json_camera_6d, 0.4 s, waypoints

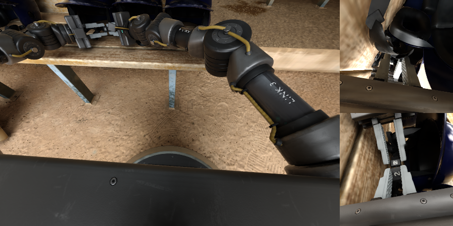R -264 -379 546, -82 -34 46, -7 -74 -67, 18. L -301 -375 545, 82 -41 40, -5 -75 -66, 22. Head 4 59. Camera 323, 0 -52 -86
{"right": {"position": [-0.264, -0.379, 0.546], "rotation": [-0.564, 0.582, -0.586, -0.068, -0.740, -0.669], "gripper": 0.018}, "left": {"position": [-0.301, -0.375, 0.545], "rotation": [-0.573, -0.521, 0.633, -0.050, -0.749, -0.661], "gripper": 0.022}, "head": [0.067, 1.029]}

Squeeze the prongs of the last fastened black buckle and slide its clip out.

{"right": {"position": [-0.256, -0.384, 0.550], "rotation": [-0.586, 0.571, -0.575, -0.065, -0.741, -0.669], "gripper": 0.008}, "left": {"position": [-0.311, -0.374, 0.546], "rotation": [-0.586, -0.510, 0.629, -0.058, -0.749, -0.660], "gripper": 0.000}, "head": [0.067, 1.029]}
